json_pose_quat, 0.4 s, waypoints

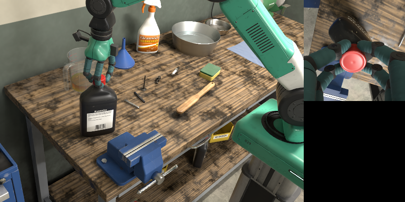R 359 -480 217, 1 -2 -100, -91 -40 0, 8, tips 20 -12 144, 18 12 144, -18 15 144, -18 -19 144. Camera 879 199 804, -60 -52 -61, -72 69 12
{"arm": {"position": [0.359, -0.480, 0.217], "rotation": [0.008, 0.838, -0.545, 0.010], "gripper": 0.008, "thumb": [0.020, -0.012, 0.144], "index": [0.018, 0.012, 0.144], "middle": [-0.018, 0.015, 0.144], "ring": [-0.018, -0.019, 0.144]}}

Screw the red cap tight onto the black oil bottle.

{"arm": {"position": [0.358, -0.477, 0.192], "rotation": [-0.002, 0.804, -0.595, -0.001], "gripper": 0.000, "thumb": [0.018, 0.010, 0.132], "index": [0.018, -0.020, 0.126], "middle": [-0.018, -0.019, 0.127], "ring": [-0.018, 0.017, 0.127]}}
